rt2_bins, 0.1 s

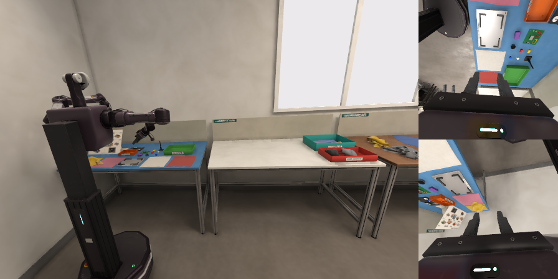R 330 -161 1118, 8 76 -64, -99 11 0, 40. L 571 128 1234, -2 -43 -90, 100 -4 0, 40. Base. Camera -954 -913 1512, 95 10 -29, 8 -99 -6

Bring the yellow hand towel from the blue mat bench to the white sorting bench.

0 128 128 128 128 128 128 163 126 143 120 135 129 128 161 128 128 128
